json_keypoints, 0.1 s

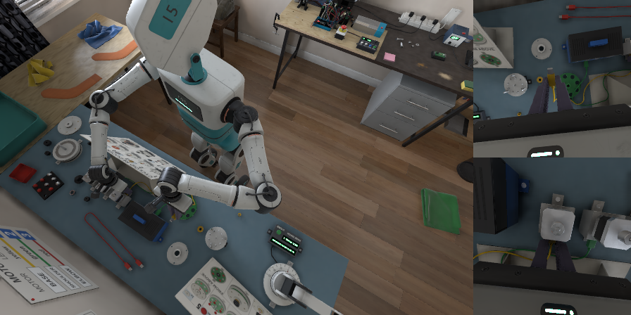R 563 -92 32, 1 0 -100, 18 -98 0, 15. L 469 250 246, 26 5 -96, 18 -98 0, 15. Base. Camera 431 517 1100, -33 -27 -91, -66 75 1
{"right": {"points": [561.4, -92.4, 151.9, 559.7, -74.7, 32.0, 565.9, -109.1, 31.9]}, "left": {"points": [437.8, 244.8, 361.8, 472.1, 233.2, 246.1, 465.9, 267.5, 246.1]}, "base": [0.0, 0.0, 0.000]}

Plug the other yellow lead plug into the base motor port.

{"right": {"points": [568.8, -91.4, 152.0, 570.6, -80.5, 32.1, 574.1, -100.2, 32.0]}, "left": {"points": [439.1, 245.2, 361.0, 472.0, 240.8, 245.3, 468.4, 260.5, 245.2]}, "base": [0.2, 0.0, 0.000]}
